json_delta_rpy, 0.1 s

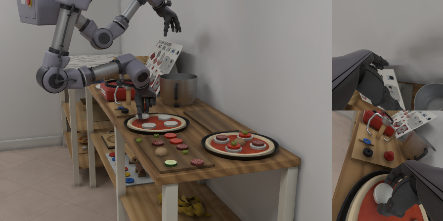R 302 -184 41, 0 0 -100, 71 70 0, 47, tips 15 14 125, 23 77 125, 5 77 125, -12 42 57, -28 39 52. L 650 113 344, 13 -2 -99, -92 -39 -11, 96, tips 15 12 123, 26 -105 124, 5 -106 125, -16 -106 122, -40 -102 103. Base. Camera -543 -1649 512, 53 81 -26, 84 -55 0

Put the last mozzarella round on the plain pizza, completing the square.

{"right": {"position": {"x": -0.4, "y": 0.4, "z": -4.3}, "grip": 0.34, "thumb": {"thumb_x": -0.7, "thumb_y": -3.3, "thumb_z": 1.0}, "middle": {"middle_x": 0.0, "middle_y": 1.6, "middle_z": 0.6}}}
